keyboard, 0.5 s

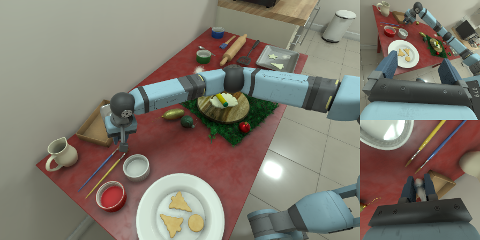R -219 572 393, -29 96 -3, -87 -27 -42, 22. L 86 316 -103, -34 27 90, 82 -38 42, 94. Camera 657, 0 77 64, 100 0 0

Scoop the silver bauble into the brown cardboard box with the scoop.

R> a9 r8 s5 k13 q6 l7 x21
